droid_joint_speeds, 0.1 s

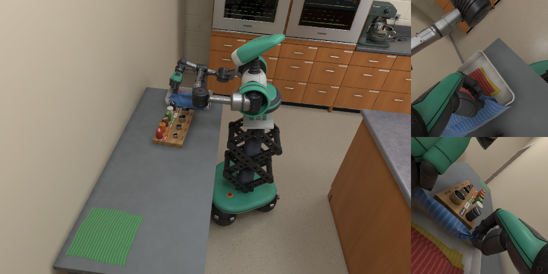R joints 51 35 -25 86 94 -82 -66, 552 -138 98, 16 30 -94, -1 95 30, 1, tips 15 35 125, 24 51 126, 6 50 126, -10 43 56, -22 42 51. L joints 96 7 -86 96 86 -74 -1, 370 -143 99, 4 30 -95, -1 95 30, 0, tips 14 -42 122, 24 -55 125, 6 -55 124, -10 -43 56, -22 -42 51. Torso joints 230. Base. Camera 213 1695 1190, 4 -78 -62, -99 -11 7

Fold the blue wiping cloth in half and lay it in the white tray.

[-0.10, 0.04, 0.09, -0.07, 0.08, -0.01, -0.17, 1.00, 0.000, 0.000, 0.000, 0.000, 0.000, 0.000, 0.000, 0.000, 0.000, 0.000, 0.000, 0.000, 0.000, 0.000, 0.000, -0.02, -0.20, -0.06, -0.21, -0.05, -0.01, 0.00, 1.00, 0.000, 0.000, 0.000, 0.000, 0.000, 0.000, 0.000, 0.000, 0.000, 0.000, 0.000, 0.000, 0.000, 0.000, 0.000, 0.000, 0.000, 0.000, 0.00]
